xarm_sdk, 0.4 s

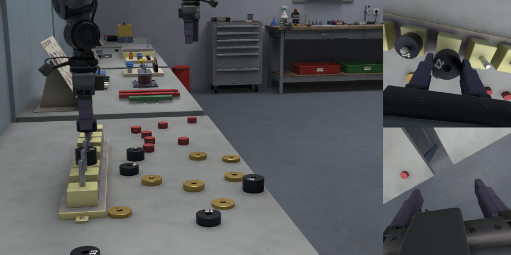R 348 -535 272, 0 0 -100, 0 -100 0, 94. L 440 283 131, 0 0 -100, 33 -94 0, 47. Base. Camera -71 1508 415, 20 -95 -22, -98 -20 -1
right.set_servo_cartesian([348.1, -535.1, 271.6, -180.0, 0.0, 0.0])
right.set_gripper_position(850)
left.set_servo_cartesian([439.9, 282.9, 130.6, 180.0, -0.1, 19.6])
left.set_gripper_position(427)
base.move(0.0, 0.0, 0.0)

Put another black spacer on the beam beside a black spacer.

right.set_servo_cartesian([348.2, -535.4, 271.6, -180.0, 0.0, 0.0])
left.set_servo_cartesian([440.3, 282.6, 98.4, 180.0, -0.1, 19.6])
left.set_gripper_position(336)
base.move(0.1, 0.1, 0.0)
